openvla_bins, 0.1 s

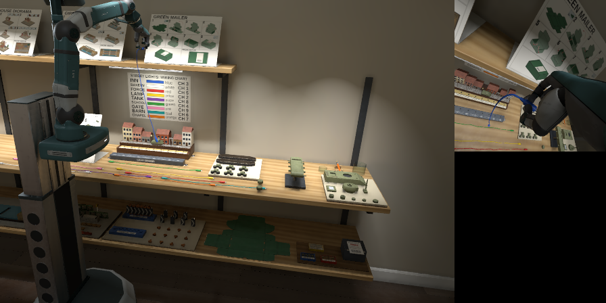R -444 -530 1823, -5 95 31, 52 -24 82, 1, tips 18 35 106, 19 56 108, 6 45 62. Base. Camera 822, 4 -94 -35

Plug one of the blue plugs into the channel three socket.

108 132 131 124 117 126 0 128 128 128 128 128 128 128 128 128 128 128 128
